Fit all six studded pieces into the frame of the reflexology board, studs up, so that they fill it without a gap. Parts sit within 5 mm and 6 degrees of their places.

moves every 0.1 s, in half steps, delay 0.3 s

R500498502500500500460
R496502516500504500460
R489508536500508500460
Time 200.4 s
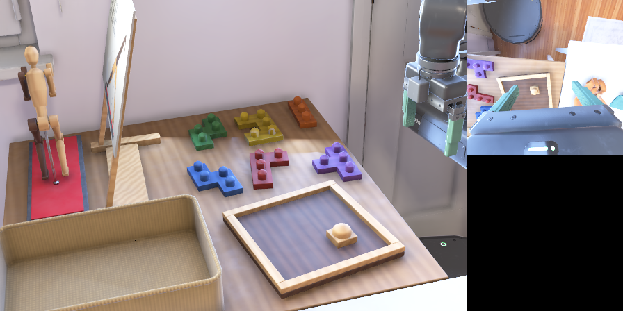C531 R582654517500600500539500408110e624542581

R481512561500510500500
R476518581500514500460
R473520592500516500460
R472522598500514500472
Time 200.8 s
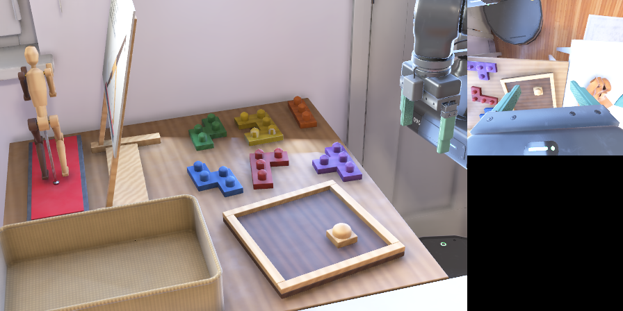C531 R580655523500600500535500407091e624542582

R469524600500514500500
R469524600500516500500
R470524598500516502500
R470526598501514502500
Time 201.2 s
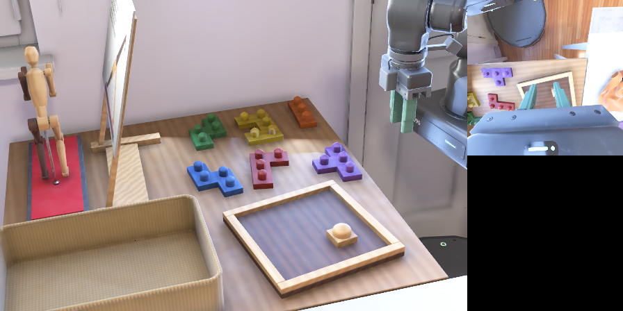C531 R575659540500600500526500403034e623539590

R469526600502514500500
R469524600502514500500
R469524600502514500500
R468526597501516502500
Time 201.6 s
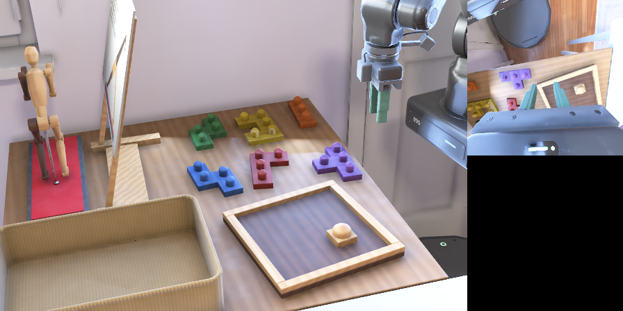C531 R567666565500600499513499401034e621538597

R470528598501516502500
R470528598502514500500
R470528598502514500500
R468530597502514500500
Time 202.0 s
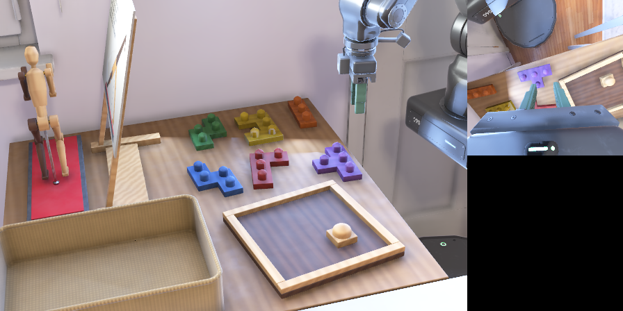C531 R561672587500600499501499400034e615539601

R468530597502516500500
R468530597502516500500
R470530598502514500500
R470532598502514500500
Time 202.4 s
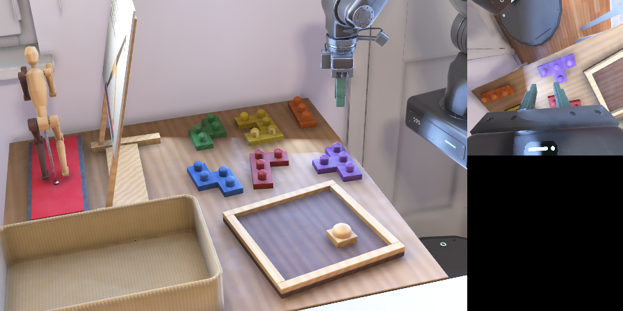C531 R554678608500600499490499400034e605541605

R470534596502514500500
R468536595502514500500
R468538595502516500500
R469540593502516500500
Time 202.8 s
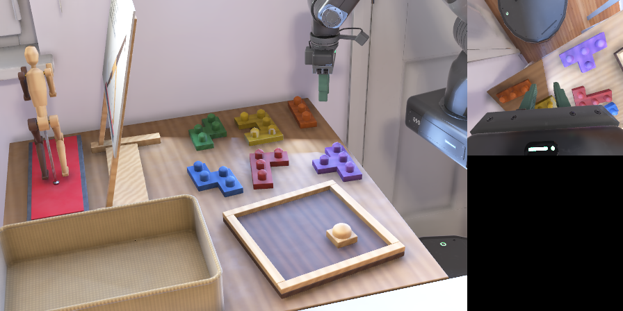C531 R548685630501600499479499402034e592545613

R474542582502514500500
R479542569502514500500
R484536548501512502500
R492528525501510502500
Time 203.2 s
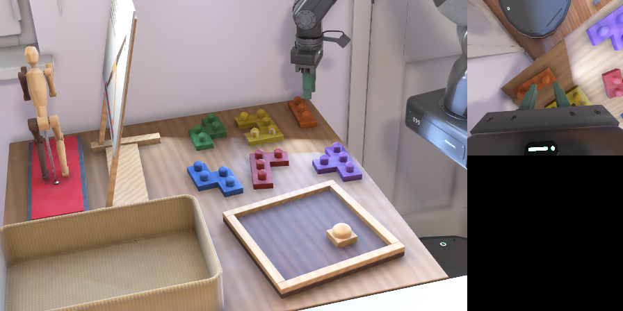C531 R541694650501600499467499406034e579553625

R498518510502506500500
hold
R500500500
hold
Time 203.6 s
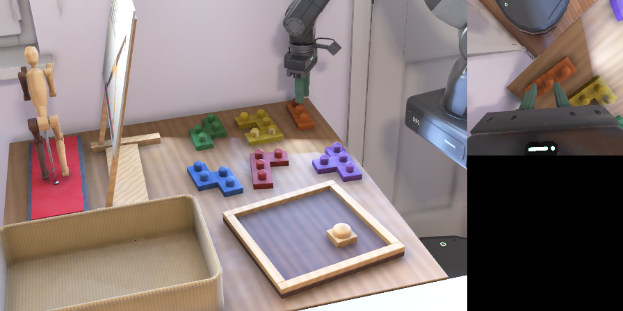C531 R538702659500600499459499409034e572560633

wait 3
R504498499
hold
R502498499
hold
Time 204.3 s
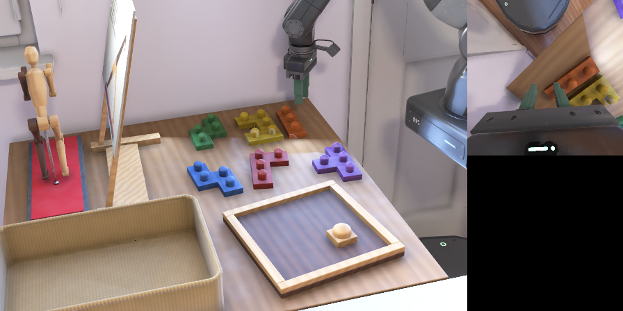C531 R538702660500600500459500409034e570561634

hold
R497486489
R489478479500502500500
R478480462
R471488452500502500500
R471498452500502500500
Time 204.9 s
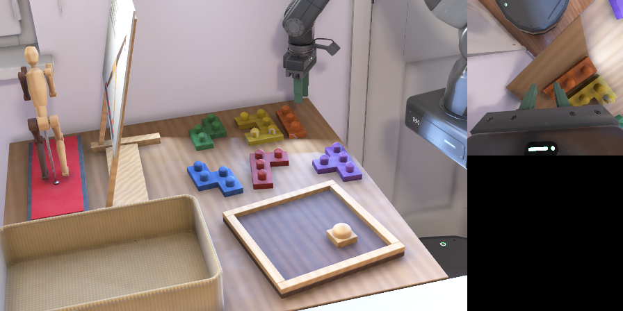C531 R537700658500600500459500409034e571560633

R477510461500502500500
R487516476500502500500
R495516488
R499510496500502502500
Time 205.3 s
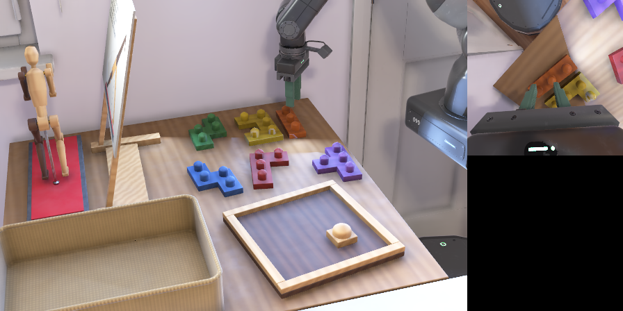C531 R532699650500600500458500409034e571559626

hold
hold
R502498499
R502500499
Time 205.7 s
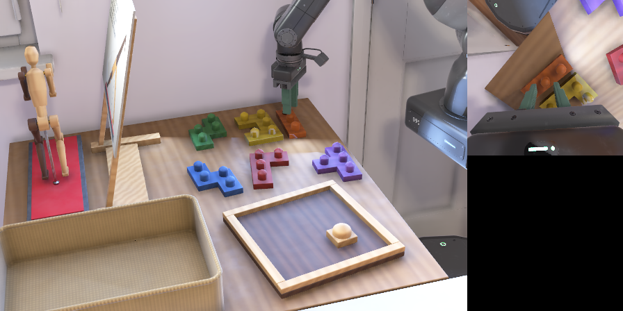C531 R529702646500600500456500410034e568562624

R503516497
R503530497
R502534499
R502530499
R502516499
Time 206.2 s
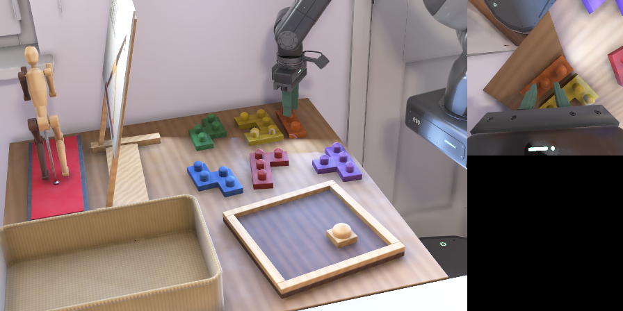C531 R530705646500600500456500410034e566563625

hold
R502498500
hold
hold
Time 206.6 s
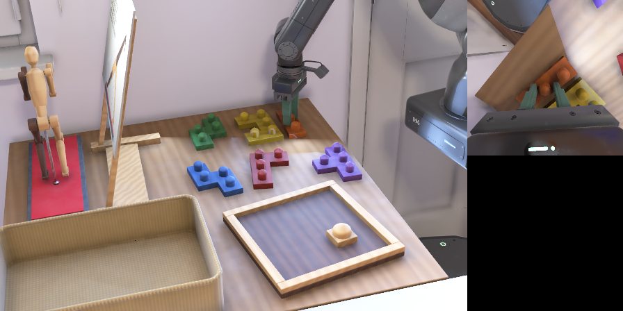C531 R530710646500600500456500410034e562567625

hold
R502498499498500500466
hold
hold
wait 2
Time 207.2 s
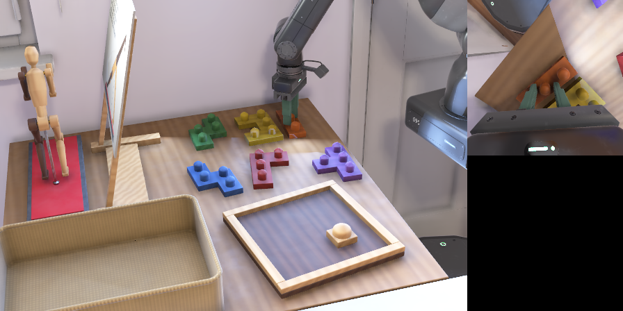C531 R530710646500600499456500410034e562567625

hold
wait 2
R502484499
R502466499
R502446490
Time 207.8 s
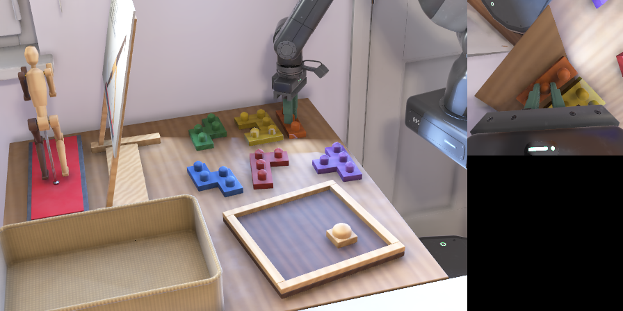C531 R530710646500600499456499410020e562567625

R502434476502498500500
R501442447502486500500
R502460418500476500500
R502472400498468500500
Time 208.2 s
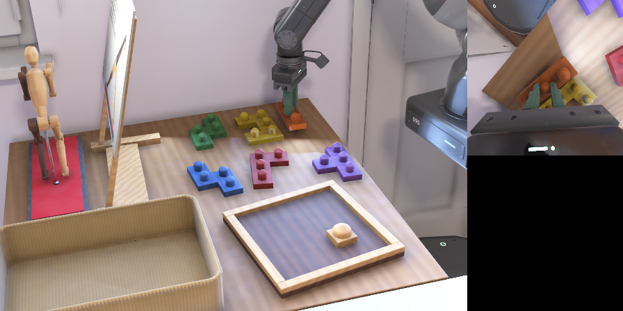C531 R529701644500600499456499410020e567562624

R501478393498464500500
R504482392500462500500
R504484392500462500500
R502488389498462500500
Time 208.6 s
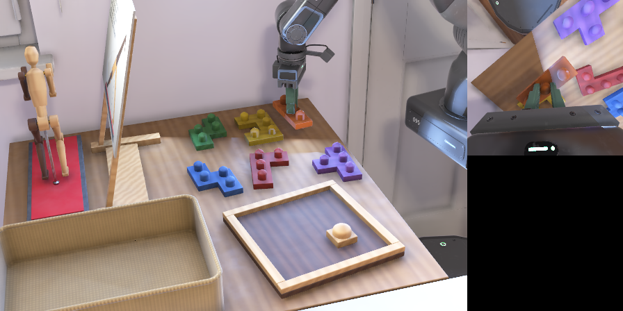C531 R529693626500600500475500403020e575555614

R502490389498462500500
R502492391498462500500
R500492391498462501500
R502494391498462500500
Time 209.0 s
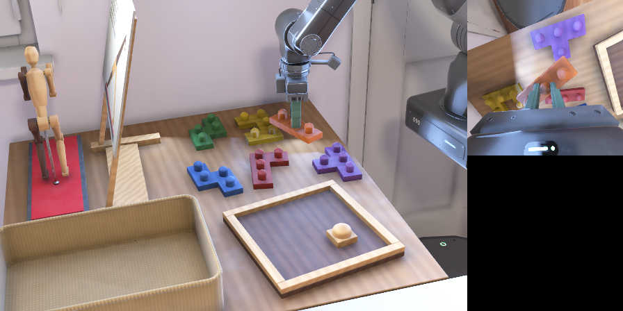C531 R529690602500600500504500400020e579554600

R502494391500462500500
R500496391500462500500
R502498391498462500500
R502498391498464500500
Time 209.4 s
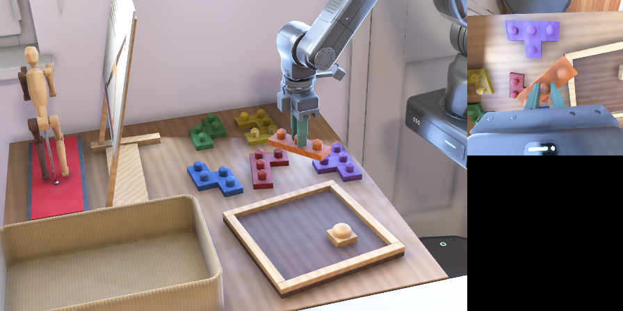C531 R529689577501600500533500406020e582555588

R502498391498464500500
R501500393498462500500
R499502393498462501500
R501504393500462502500
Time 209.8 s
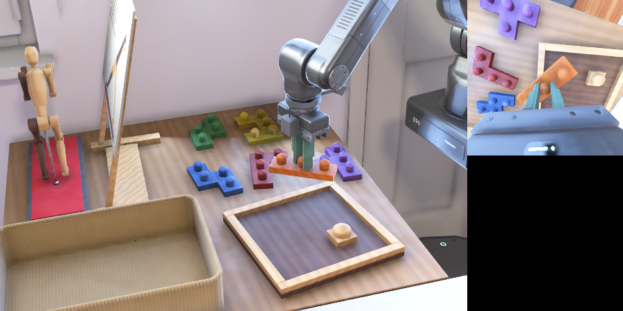C531 R529688553501600501558500419020e584558576

R501504393500462500500
R501506393498462500500
R501508395498462500500
R502512408498462500500
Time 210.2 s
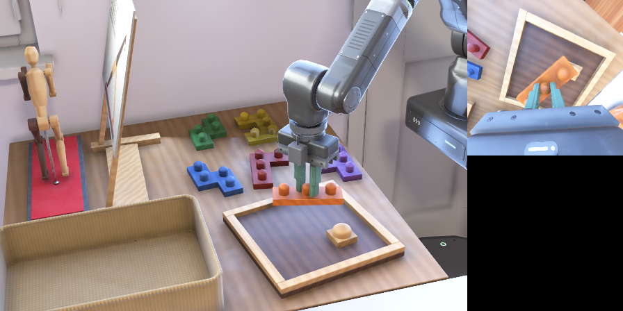C531 R529689528500600501580500440020e585564564

R502514426498464501500
R499516452498472501500
R500516473500482500500
R500508490500490500500
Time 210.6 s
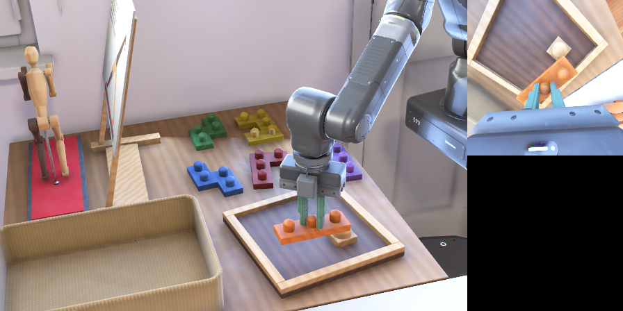C531 R529692506501600500594499465020e585573552

R500500498
hold
hold
hold
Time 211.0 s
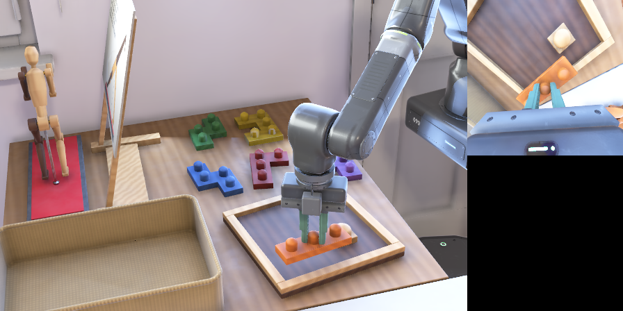C531 R529695501500600500597500478020e585578547

hold
R501498504
R501498506
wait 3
R500514502500502500500
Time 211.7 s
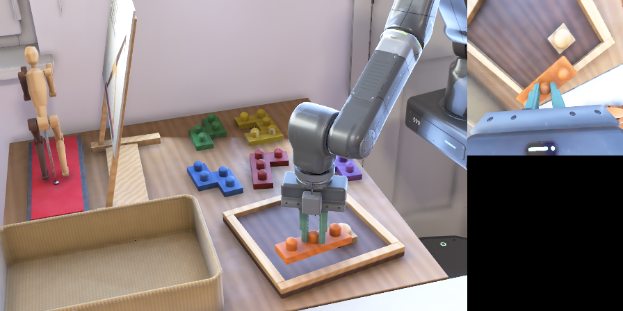C531 R529695501500600500597500477020e585578547

R500530502
R500532502
R501528502
R502522500
R502518500
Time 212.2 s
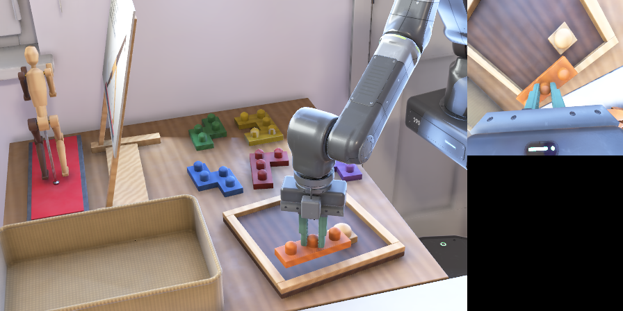C531 R529698501500600500597500477020e584580546

R500516500
R500514500
R500508500
hold
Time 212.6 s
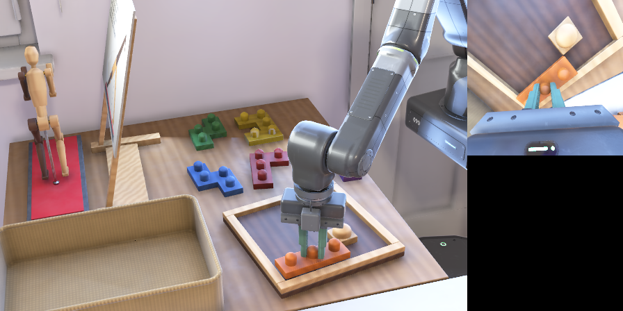C531 R529704501500600500597500477020e583583544

hold
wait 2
R501500502500500500510
R501500502500500500506
hold
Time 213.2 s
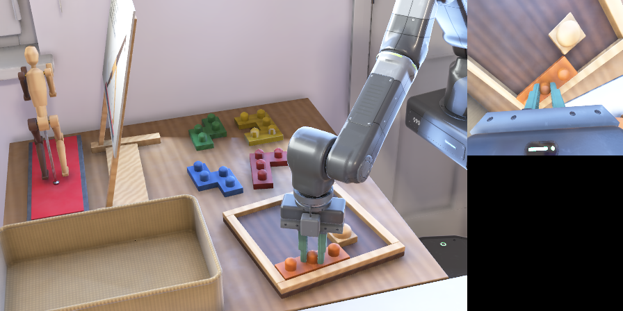C531 R529706500501600500597500477020e582585543

hold
hold
R501498502
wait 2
R499470504500500500507
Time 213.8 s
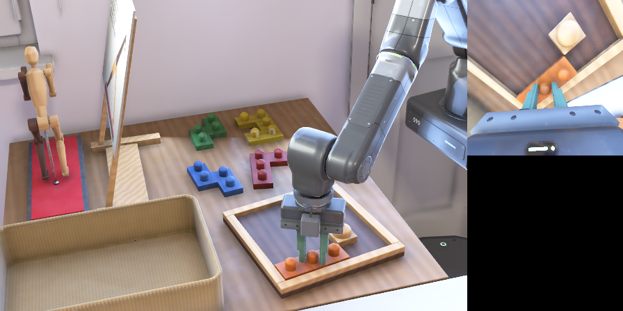C531 R529707500501600501597500477026e582585543

R497446514500498500500
R491444545500490500500
R483458576500478500500
R479468596500470500500
R477478603500466500500
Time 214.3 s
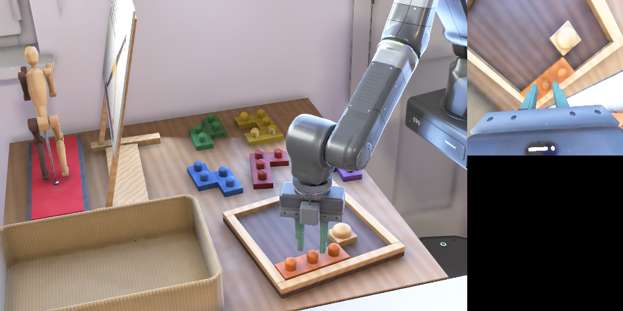C531 R528699503500600501598500478034e583581545

R476486605500464500500
R476490605500464500500
R476492607500466500500
R476496607500466500500
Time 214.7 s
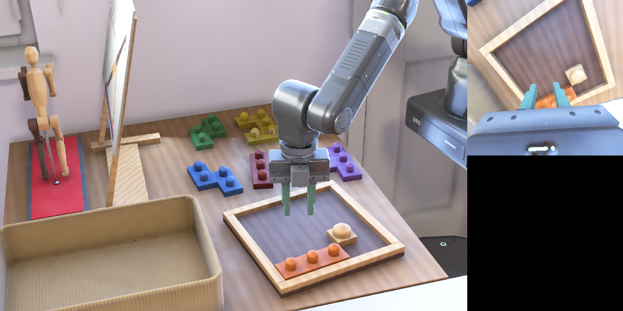C531 R523693524500600500600500502033e581572557

R476500607502464500500
R478502606502464500500
R478504606500464500500
R476506605500464502500
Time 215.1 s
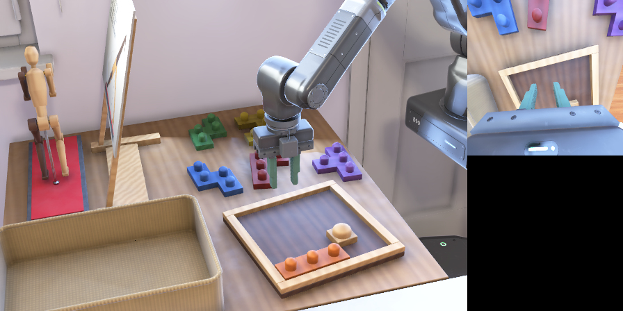C531 R519692544501600500597500525033e577566569

R476512605500466500500
R477518602502466500500
R481524588502464500500
R485524570500466500500
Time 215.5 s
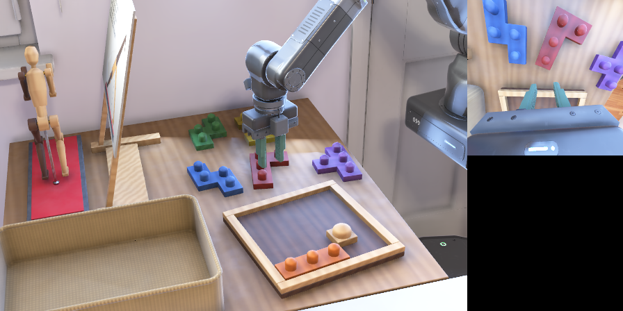C531 R512694571500600500584500554033e572564581

R491524545500474502500
R496522524500482502500
R500512508502490500500
hold
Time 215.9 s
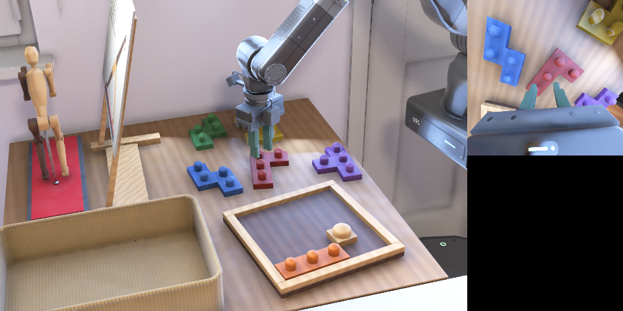C531 R508699589500600500568500573033e565567590

hold
hold
hold
hold
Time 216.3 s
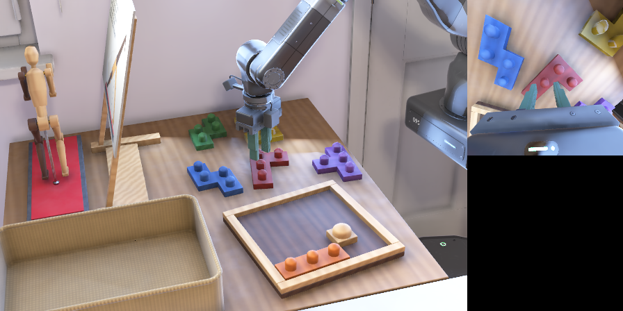C531 R508702590500600500563500578033e563569591

R502500499
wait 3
R502516499
R502532499498500500500
R500536498
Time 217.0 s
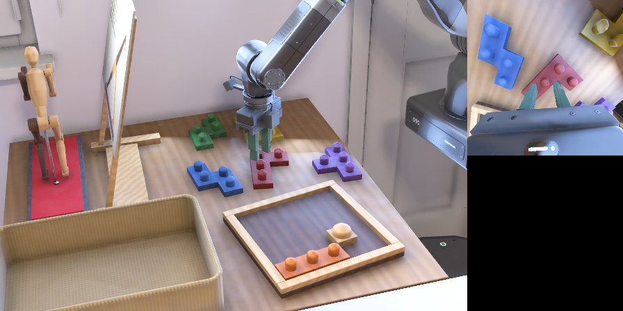C531 R508702590500600501563500578033e563569591

R500530500
R502518500
hold
hold
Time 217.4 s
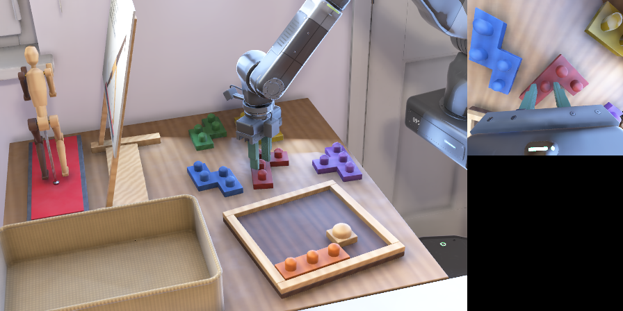C531 R508709590501600500563500578033e560572590

R502498500500500502466
hold
hold
hold
hold
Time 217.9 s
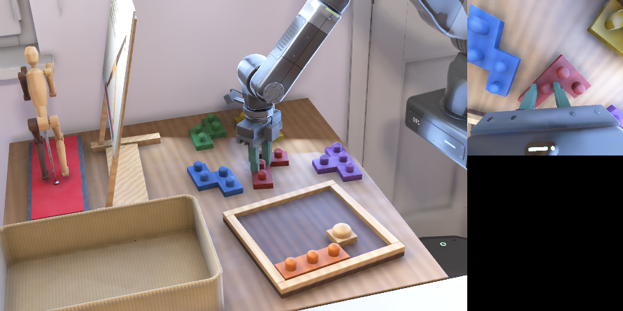C531 R508710590500600500563500578033e559574590

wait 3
R502484500
R502466499
R505444495
R509434490500502498500
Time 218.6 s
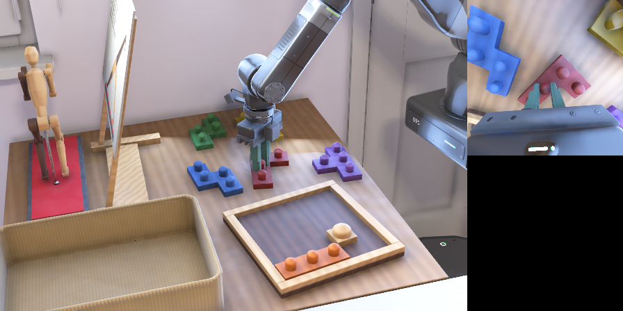C531 R508710590500600499563501578021e559574590

R514448485500512498500
R517470480500522500500
R521480474500530500500
R521482472500536500500
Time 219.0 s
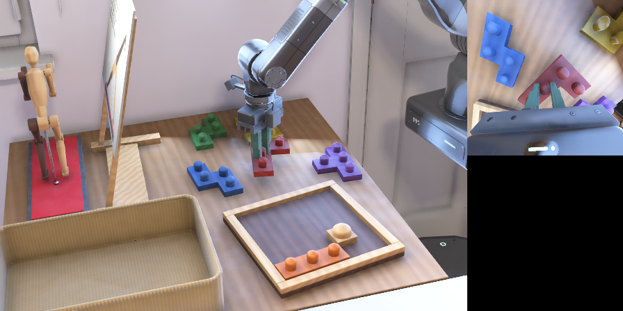C531 R509699589500600499564500577021e565567591

R524484471500536500500
R524486471500536500500
R524488471500538500500
R524488469500536500500
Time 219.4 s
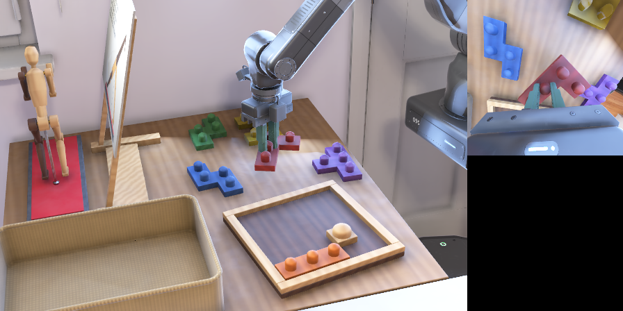C531 R513694583500600500579500561021e570563589

R526488469500536500500
R526490471500538498500
R524492471500536498500
R524494469500536500500
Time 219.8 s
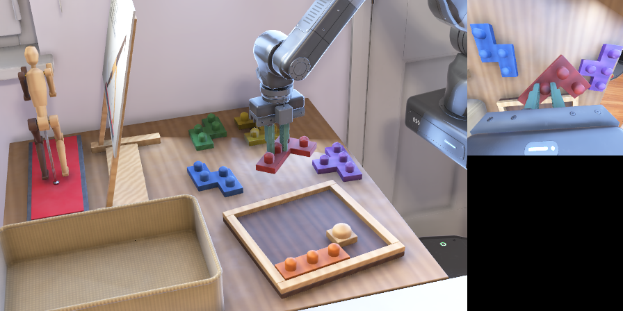C531 R517692577500600500592500539021e575560586

R524494469500536500500
R524492471500536500500
R526494471498538500500
R526494469498538500500
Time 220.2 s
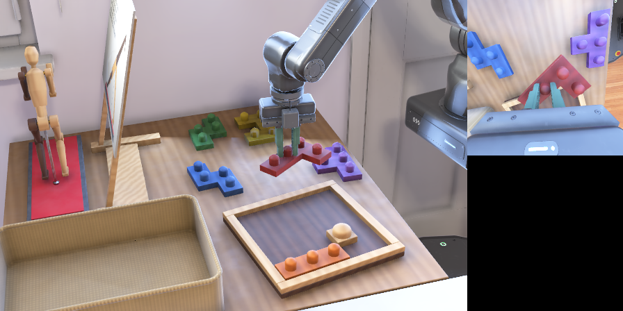C531 R523690570500600500600500508021e579559582

R524494469500536500500
R524496471500536500500
R526496471500536500500
R526496469500536500500
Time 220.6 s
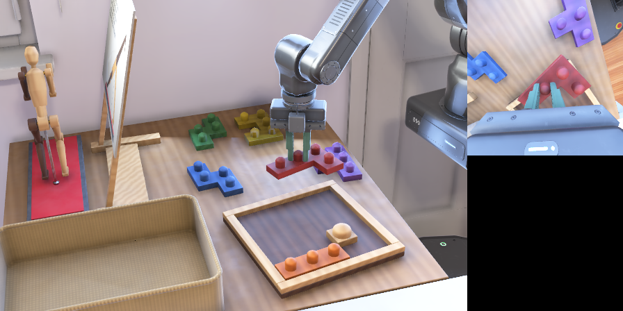C531 R528689563500600500598500479021e583557579

R524496469500538500500
R524498469498538500500
R524498471498536500500
R524498471500536500500
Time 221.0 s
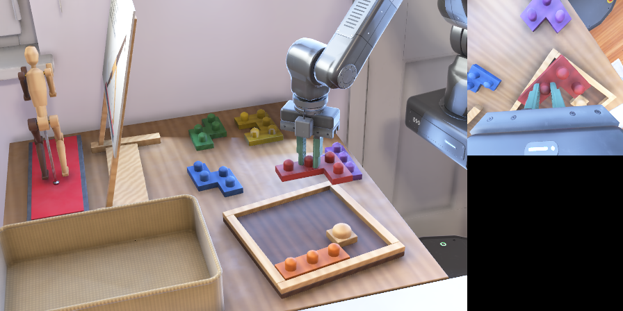C531 R533689556500600500588500453021e587557576

R524498469500536500500
R524498469500536500500
R526500471498538500500
R526500471498538500500
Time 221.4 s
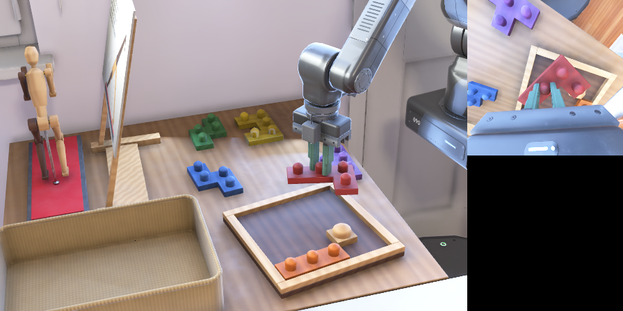C531 R538689549500600500571500430021e590556572

R524500469500536500500
R524502469500536498500
R524502471498536500500
R524502471498536500500
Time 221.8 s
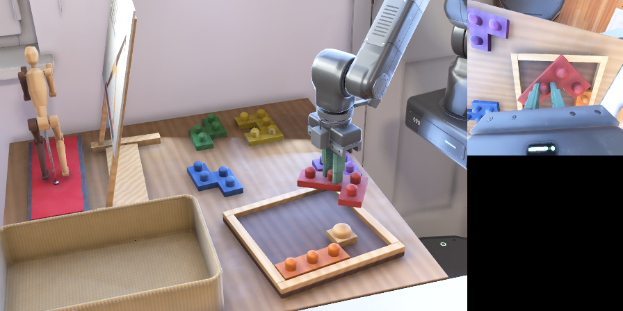C531 R544689542500600500548500412021e593556569

R526504471500538500500
R524506471500538500500
R523506473498536500500
R523508475498536500500
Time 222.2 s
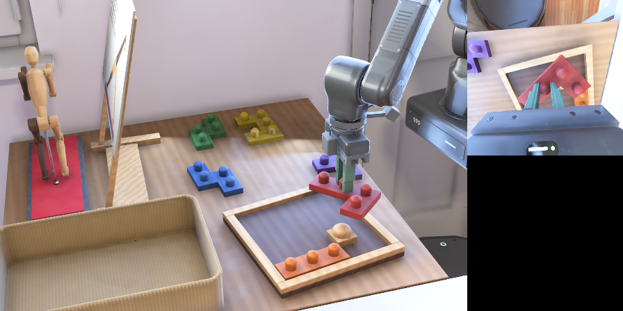C531 R549690534500600500522500402021e596557565

R520512478500536500500
R516514483500536500500
R509512490500528500500
R505508497498518500500
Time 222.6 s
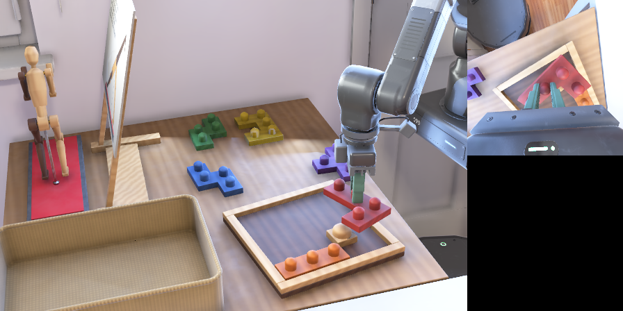C531 R554692528500600500493500400021e598559561

R502502500498510500500
R501498502
hold
hold
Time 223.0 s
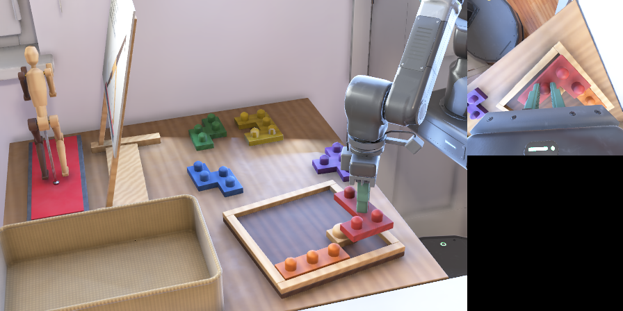C531 R556695525500600500472500404021e598561558

hold
hold
R501498504
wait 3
R500514502502500500500
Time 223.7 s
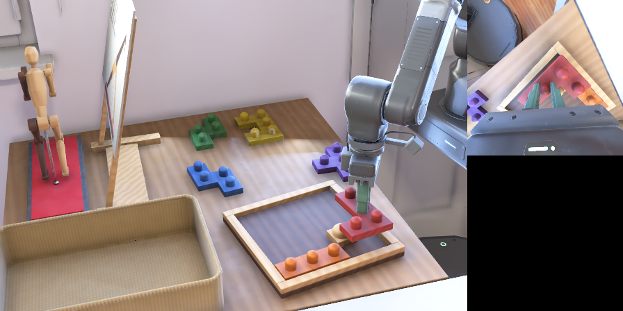C531 R556695525500600500470500405021e598561558

R500530502
R502532500
R501528502
R501522502
R501520502
